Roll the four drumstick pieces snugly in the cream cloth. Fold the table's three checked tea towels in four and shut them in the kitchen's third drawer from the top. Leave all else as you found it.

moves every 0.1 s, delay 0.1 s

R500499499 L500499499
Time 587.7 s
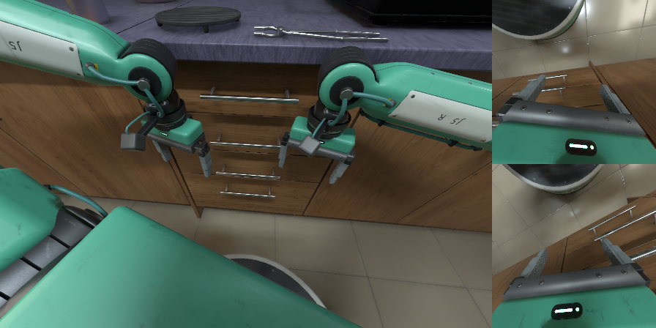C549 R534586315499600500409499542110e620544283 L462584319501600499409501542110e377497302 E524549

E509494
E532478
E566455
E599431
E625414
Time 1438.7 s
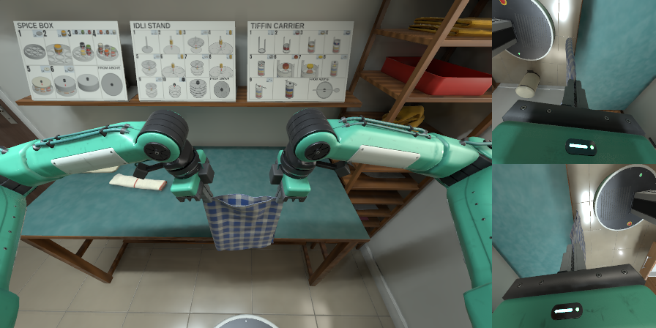C543 R520599320490599511501511401003e616565314 L473599320520598509507489599003e372566311 E500542

hold
hold
hold
hold
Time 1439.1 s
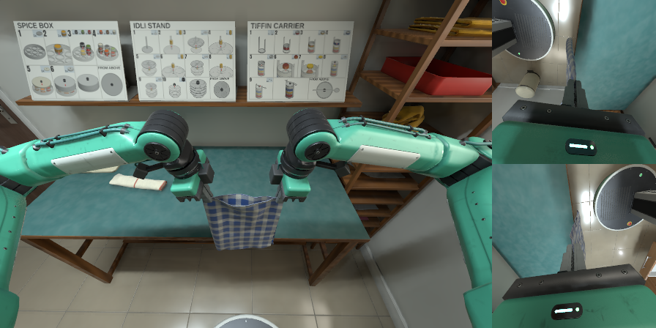C543 R520599320490599511501511401003e616565314 L473599320520598509507489599003e372566311 E500542

hold
hold
hold
R500504501 L500504502
R501508504 L499508504
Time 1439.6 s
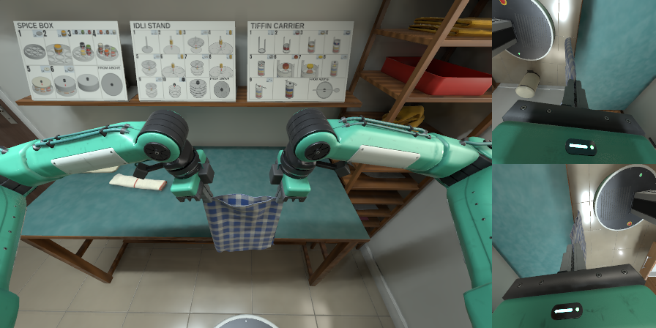C543 R520599320490599511501511401003e616565314 L473600321520598509507489599003e372566311 E500542

R501510506 L499510505
R501510506 L500509506
R500506512501500500500 L500506513501500500500
R500502520502500500500 L500502520502500500500
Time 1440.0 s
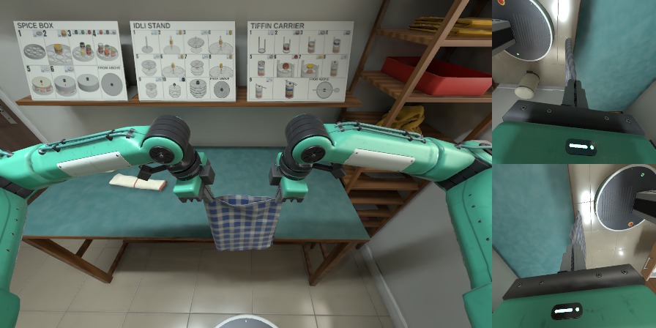C543 R521604324490599511501511401003e617568313 L473604325520598510507489599003e372569311 E500542

R500500524502500500500 L500500523502500500500
R500500524503500500500 L500501524503500500500
R500501523503500500500 L500501524503500500500
R500501523503500500500 L500501523503500500500
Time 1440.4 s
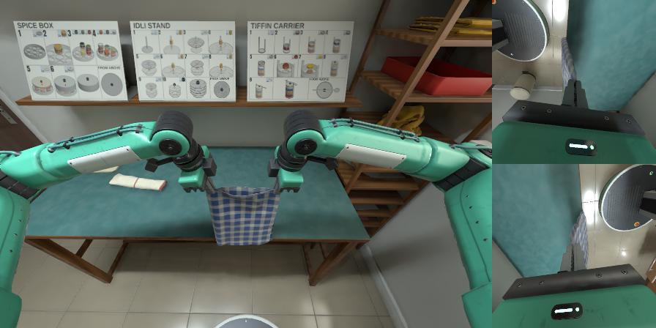C543 R521604333490599514501514401003e616568314 L473605334520597512507486599003e373570312 E500542

R501501523503500500500 L500501523503500500500
R501502523503500500500 L500502522503500500500
R500505522503500500500 L501505522503500500500
R500508522504500500500 L501508522504500500500
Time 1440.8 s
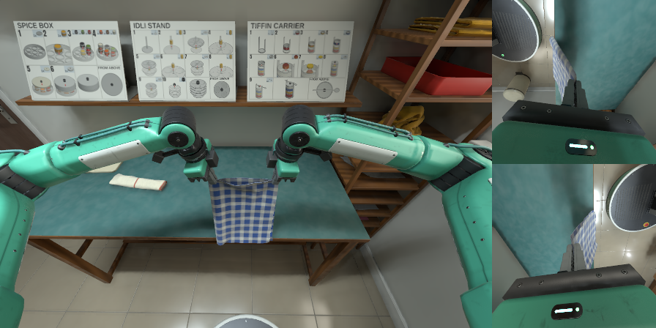C543 R521606343490598517501517402003e615569314 L473606344520597516507482598003e374571313 E500542

R500510522504500500500 L500510522504500500500e503503502
R500511522504500500500e499502501 L499511522504500500500
R500511522505500500500e498503501 L500510522505500500500
R501510521505500500500 L500511522505500500500
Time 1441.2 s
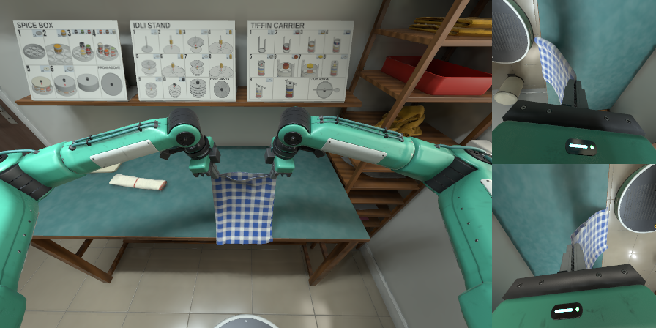C543 R521610353490597522502523403003e615570315 L474610354520596521507477597003e375572313 E500542

R500513518504500500500 L500513519504499500500
R501517515504501500500 L500517515504500500500
R500518514505500500500 L500517513505500500500
R500517514505500500500 L500517513505500500500
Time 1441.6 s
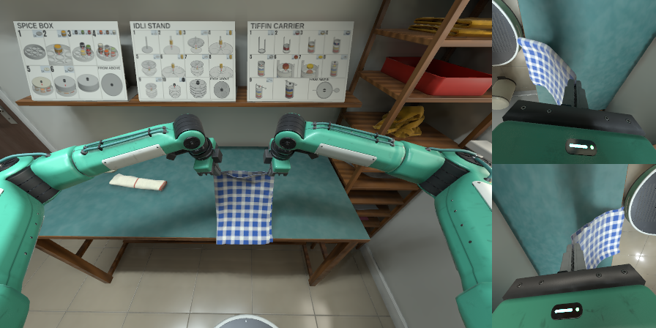C543 R521617361490595528501528404003e614574315 L474617362520594527507471596003e376576313 E500542

R500517513504500501500 L500517513504500500500
R500517513504500501500 L500518513504500500500
R501520511505500500500 L500521511505500500500
R500524509505500500500 L500523510505500499500
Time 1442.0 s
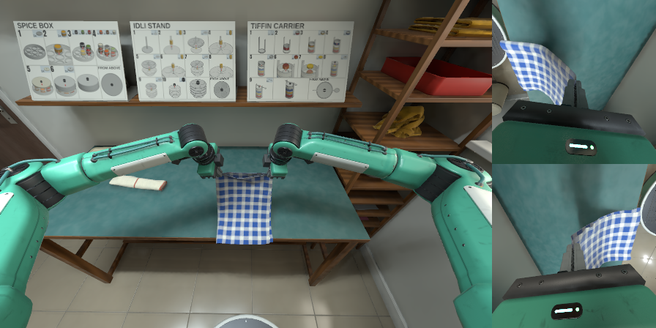C543 R521625367490594534501534406003e613579314 L474625368520592532507466594003e377580313 E500542

R500525508505500500500 L500525509505500499500
R500524507505500500500 L500524507505500500500
R500514505 L500515504
hold
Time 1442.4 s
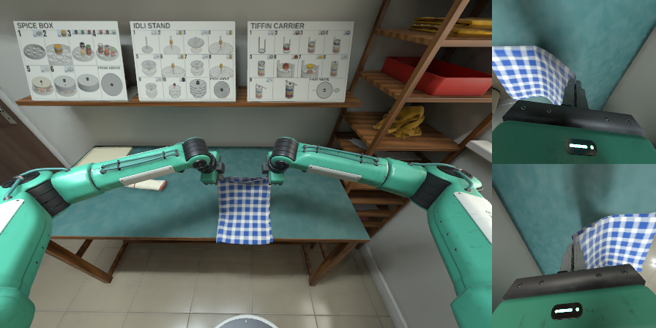C543 R521636370490591540501540408003e613584313 L474636371521590538507460591003e378586312 E500542

hold
R500499498
hold
hold
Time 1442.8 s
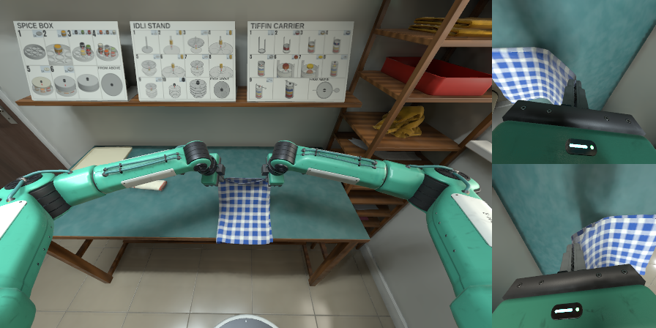C543 R521636371490591540501541409003e613584313 L474636372521590539507459591003e378586312 E500542

hold
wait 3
R500508497503500500500 L501508496503500500500
R500518494506500500500e502507497 L501518494506500500500
R500523493508500500500e503512495 L500523493508500500500e497513494
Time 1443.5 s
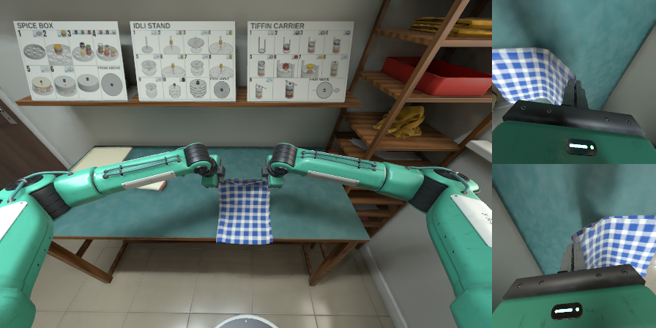C543 R521640370490589544501544410003e613585312 L474640371521588542507456589003e377588311 E500542

R500520492508500500500 L499520492508500500500
R501514487507500500500 L500514487508500500500
R501508483508500500500 L501507482508500500500
R500504480508500500500 L500504480508500500500
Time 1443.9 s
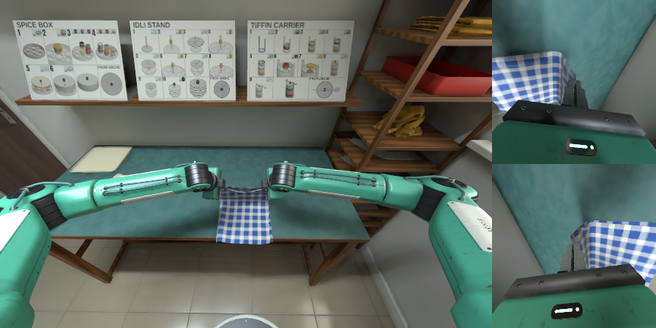C543 R521646365490584554501554416003e616590309 L474646366521583552506446584003e375592307 E500542

R499503479508500500500 L500503480508500500500
R500503480508500500500 L500503480508500500500
R501504481508500499500 L500504480508500500500
R501507480508500499500 L500507480508500500500
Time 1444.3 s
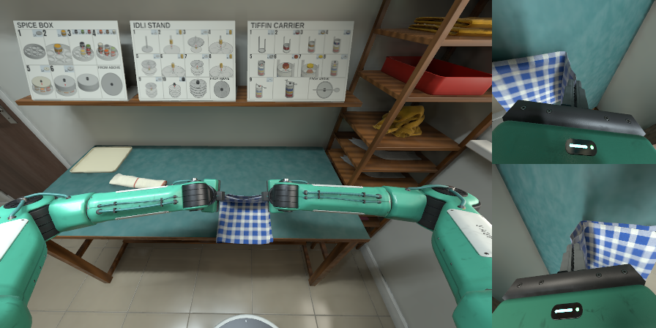C543 R521648357490577563501563423003e617595306 L474648358521576561506436577003e372597303 E500542

R500511479508500500500 L500511479508500500500
R499512479508500500500 L500512479508500500500
R500512479508500500500 L500511479508500500500e499513490
R500512479508500500500 L500511479508500500500
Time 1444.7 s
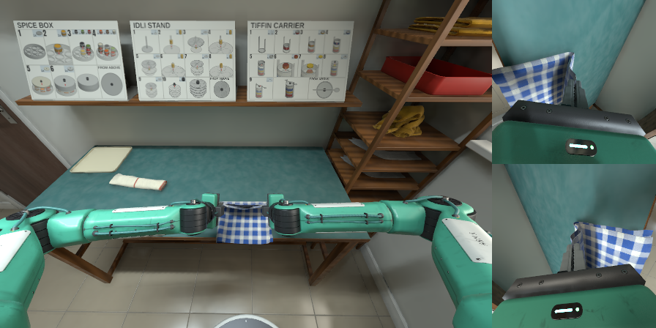C543 R521653349491569571502572430003e618602303 L474653349521569570506428569003e371603298 E500542

R500512479508500500500e499514492 L500512479508500500500
R500512480508500500500e498514493 L500513479507500500500
R500513481507500500500 L500513481507500500500
R500514481506500500500 L500514481506500500500
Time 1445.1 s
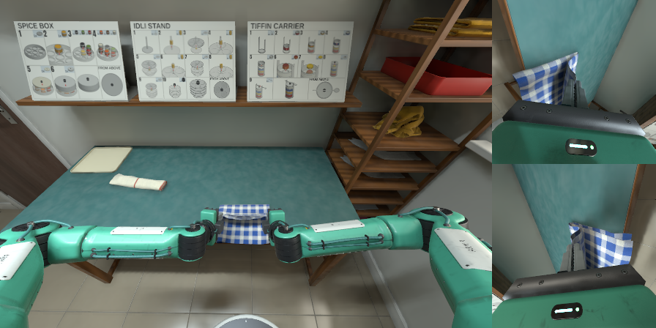C543 R521658341491561579502579439003e617608299 L473658341522561576506421561003e370610293 E500542

R500514481506500500500 L501514481506500500500
R500514481507500500500 L500514481507500500500
R500514482506500500500 L500514483507500500500
R500512485505500500500 L500513485506500501500
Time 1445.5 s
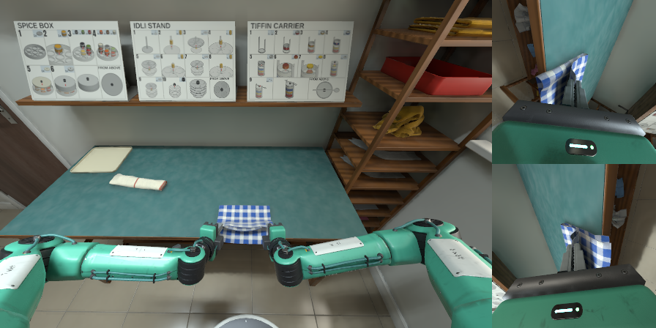C543 R521664333491554584502584446003e616615295 L473664334522553582506416553003e370617287 E500542

R500511487505500500500 L501511487504500500500
R500510488504500500500e496508496 L501509488504500500500e503507495
R500510488504500500500 L500509488504500500500
R500509488504500500500 L500510487504500500500
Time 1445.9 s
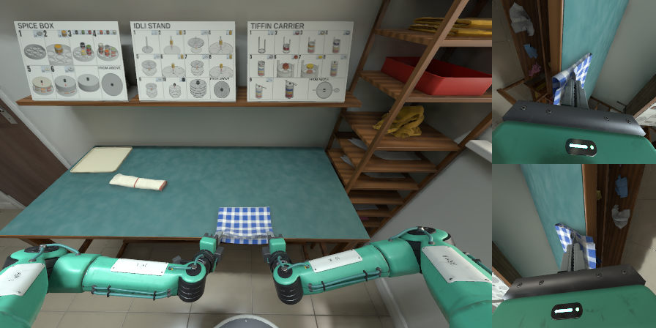C543 R520669328491549587501587451003e615619292 L474669329522548585506412548003e371621284 E500542

R500509488504500499500 L500509488504500500500
R500505493 L500505492
R500502497501500500500
L500500500
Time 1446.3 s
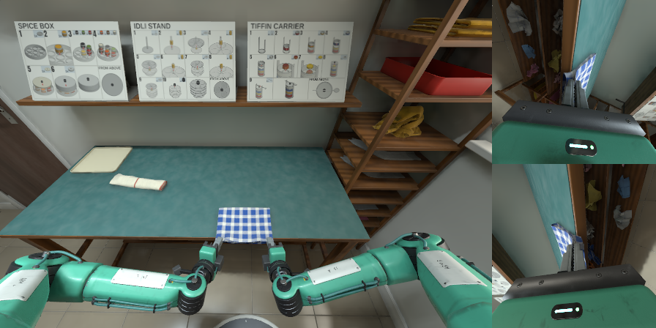C543 R520672325491545589502589455003e614622291 L473672326522545587506411545003e372623282 E500542

hold
hold
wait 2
R500499499500500500511 L500499499500500500511
hold
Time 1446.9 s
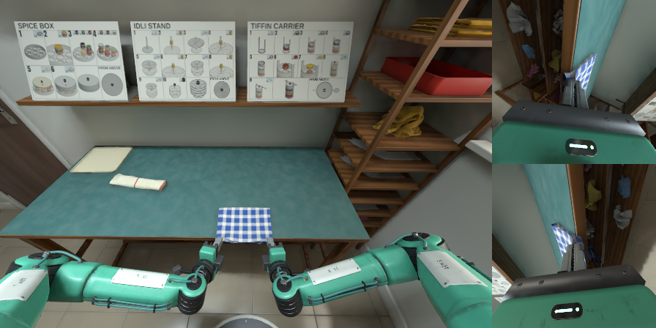C543 R520672325491546589502589454006e614622291 L473672326522545587506411545006e372623282 E500542

hold
hold
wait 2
R500499499501500500503 L500499498501500500503
R500499495503500500500 L500499495502500500500
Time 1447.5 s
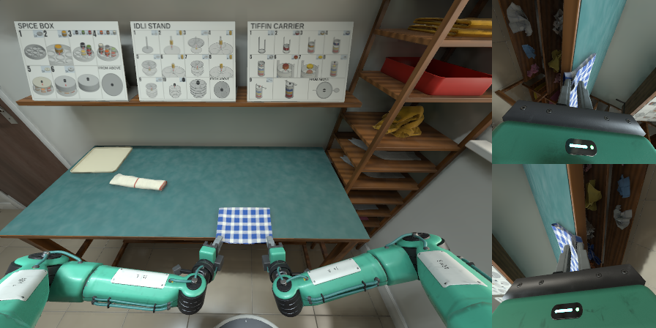C543 R520672325491545589502589455017e614622291 L473672326522545587506411545016e372623282 E500542

R500500490504500500503 L500500490504500500504
R500500488505500500500 L500500488506500500500
R500499488506500500500 L500500488506500500500
R500499488506500500500 L500500488505500500500
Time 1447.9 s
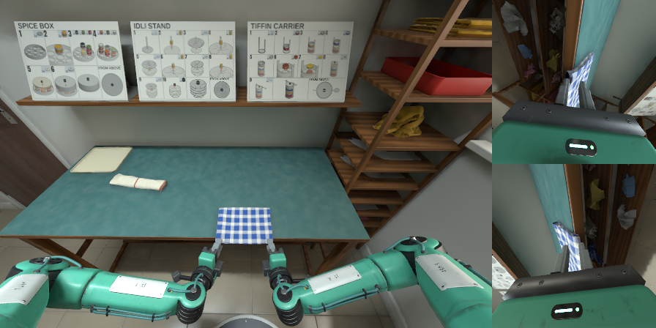C543 R520672321491539592502592461020e613625289 L473672322522539590506408538020e372626279 E500542

R500501488506500500517 L500500488506500500517e503505497
R500504493507500500500 L500504492507500500500
R500509497508500500515e494506499 L501508496508500500515
R501511498508500500500e493506499 L501511499508500500500
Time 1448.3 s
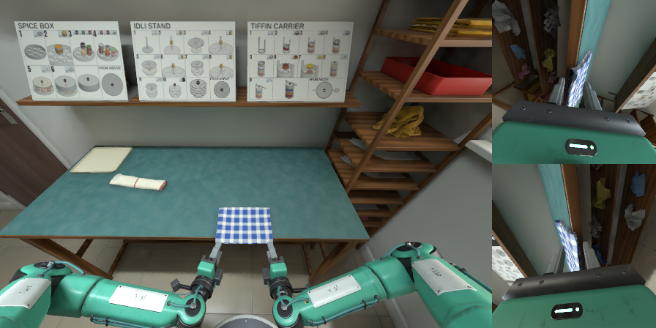C543 R520674318491530595502596471052e611628287 L473674319522530593505405529052e373628277 E500542

R501510498508500500500 L500510499508500500500
R500506499 L500506499
L500502498502500500500
hold
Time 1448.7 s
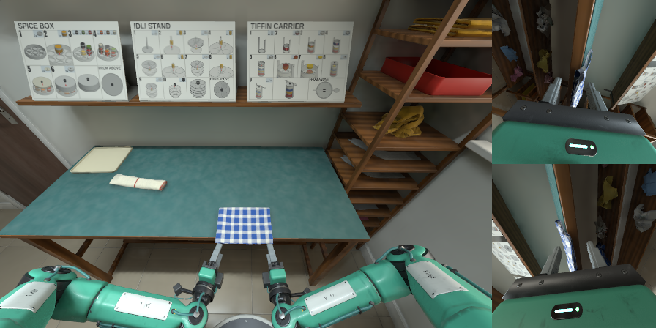C543 R520677318491523597502597477052e609630286 L473677318522523595505403522052e375631276 E500542

hold
R500499510 L500499511
R499500520 L500499522
R499500526 L500499527
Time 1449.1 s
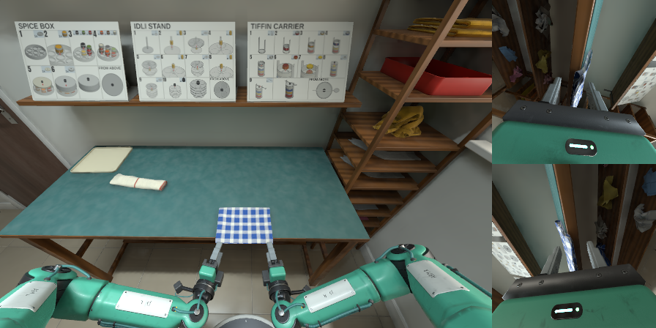C543 R520677322491523597502597477052e609629287 L473677323522522595505403522052e375630278 E500542

R499499524500500500497e499492511 L500498524500500500497
R500496514 L500496514
R500494504500500500495 L500494503500500500497
R500493498 L500492498
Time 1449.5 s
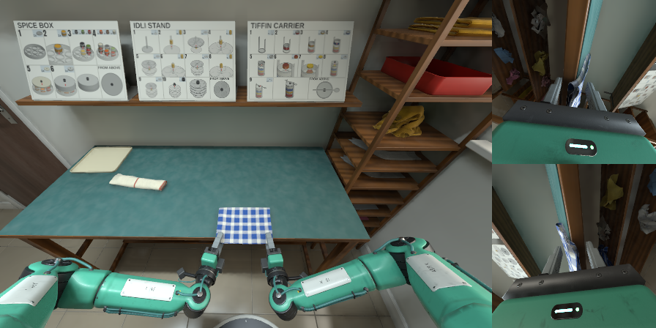C543 R520676328491523597502597477046e609627290 L473676329522523595505403522046e375628279 E500542

R500492498500500500493 L500492498500500500493
R500493498 L500493499
R500493498500500500493 L500492499500500500493e499496504
R500492498 L500492498
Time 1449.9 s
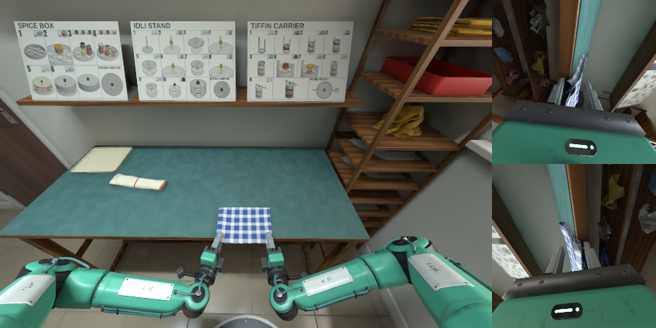C543 R520673328491523597502597477032e610626290 L473673329522523595505403522032e375627280 E500542

R500492498501500500493 L500493498500500500493
R500497497 L500497497
R500501497500500500493 L500500498500500500493
R500503498 L500503498
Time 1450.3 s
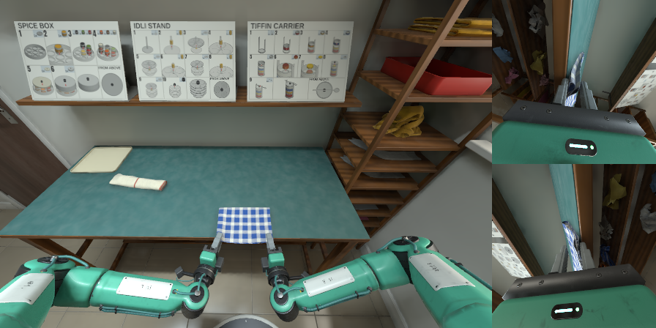C543 R520672328491523597502597477018e610626290 L473672329522523595505403522018e374627280 E500542

R500502499500500500494 L500503498500500500493
R500502499 L500502498
R500502499500500500496 L501502499500500500497
hold
